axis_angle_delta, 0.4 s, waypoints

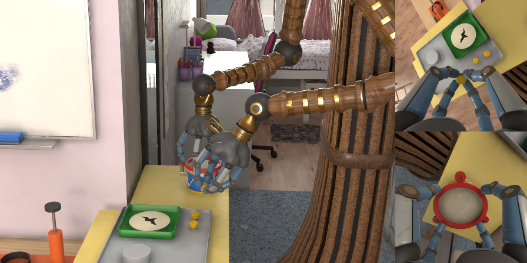R 401 -39 106, 0 0 -100, 98 -19 0, 130, tips 0 -76 179, 74 0 179, 0 73 179, -75 0 179. L 351 330 180, 51 1 -86, 19 -98 10, 20, tips 0 19 177, 20 0 177, 0 -20 177, -20 0 177. Camera 209 1738 829, 11 -94 -32, -99 -12 0

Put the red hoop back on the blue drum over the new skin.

right position: 0.0 0.0 -0.4; rotation: -0.08 -0.16 -0.98 0.1; gripper: 11.5; thumb: 0.0 0.8 0.0; index: -0.9 0.0 0.0; middle: -0.2 -1.3 -0.1; ring: 1.3 0.0 -0.1
left position: 0.0 0.0 0.0; gripper: 0.5; thumb: 0.1 -1.4 -0.8; index: -2.2 -0.3 -1.3; middle: -0.1 2.3 -1.5; ring: 2.3 -0.2 -1.4
